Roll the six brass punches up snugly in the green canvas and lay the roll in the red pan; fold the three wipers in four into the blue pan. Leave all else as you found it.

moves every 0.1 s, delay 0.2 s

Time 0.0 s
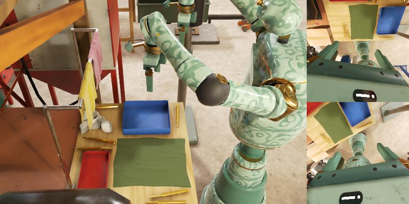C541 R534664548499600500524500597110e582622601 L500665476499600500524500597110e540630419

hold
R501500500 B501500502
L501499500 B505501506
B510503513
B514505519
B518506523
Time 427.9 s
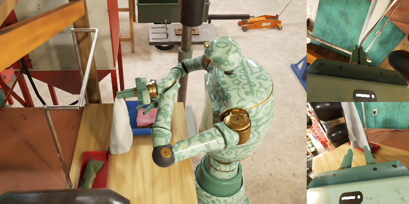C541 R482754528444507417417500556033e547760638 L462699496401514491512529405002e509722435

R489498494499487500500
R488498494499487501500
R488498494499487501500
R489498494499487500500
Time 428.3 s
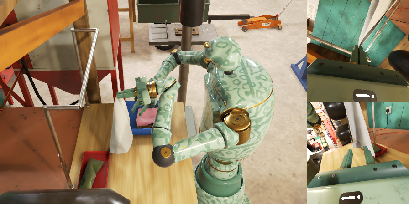C541 R477754525462505408408500539033e534743639 L462699496401514491512529405002e509722435

R489499494500487500500
R490499495500487500500
R494499497500492500500
hold
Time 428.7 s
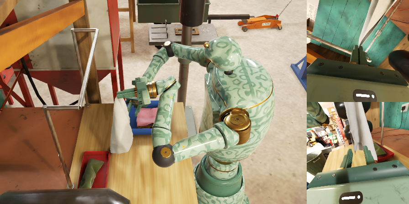C541 R471753523482503402402500518033e523728632 L462699496401514491512529405002e509722435

hold
hold
hold
R500500493501497500497
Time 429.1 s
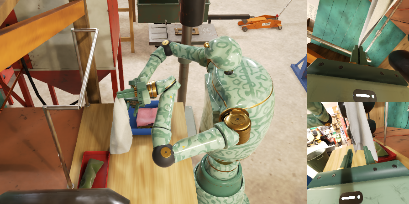C541 R471753523482503402402500518033e522727631 L462699496401514492512529405002e509722435

R500499488502494500496
R500500486503493500500
R500500486503493500500
R501500487504493500500
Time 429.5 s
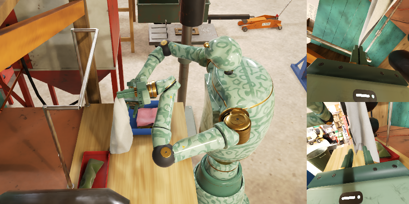C541 R471753519489506401401500511029e518724627 L462699496401514491512529405002e509722435

R501500488504494500500
R501500487
R501500486500499500497
R500500487
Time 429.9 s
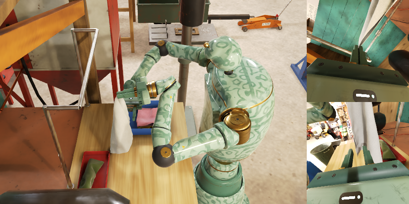C541 R471754512498510401400500502029e514720620 L462699496401514491512529405002e509722435

R500501487
R501502487
R501502488
R501500493
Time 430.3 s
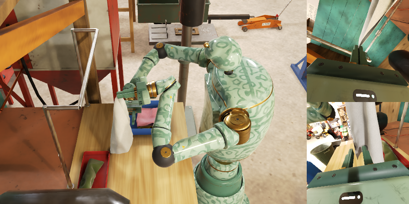C541 R470754506498510401400500502026e512722616 L462699496401514491512529405002e509722435

R500499498
hold
hold
hold
R501500500500500500493
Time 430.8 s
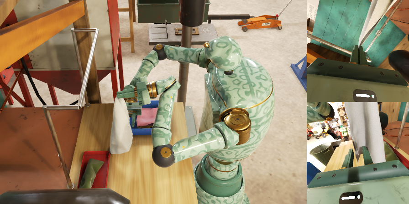C541 R470754505498510401400500502026e511722614 L462699496401514492512529405002e509722435

hold
hold
hold
R500499500500500500494
hold
